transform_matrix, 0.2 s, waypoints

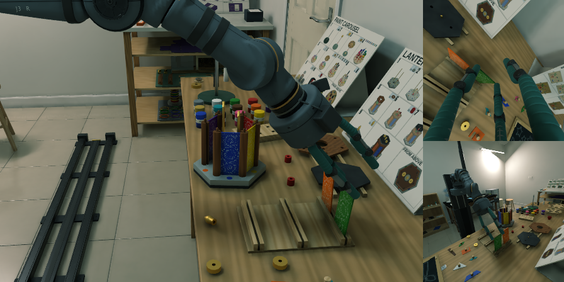R 902 -143 960, 67 0 -74, 74 -1 67, 63. Base. Camera 564 -799 1360, 9 90 -43, 99 -10 0
matrix: 0.009 0.739 0.674 0.902 1.000 -0.008 -0.004 -0.143 0.002 0.674 -0.739 0.960; gripper: 0.063
base: 0.000 0.000 0.000

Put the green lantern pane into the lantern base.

matrix: 0.005 0.741 0.671 0.902 1.000 -0.005 -0.001 -0.143 0.003 0.671 -0.741 0.974; gripper: 0.057
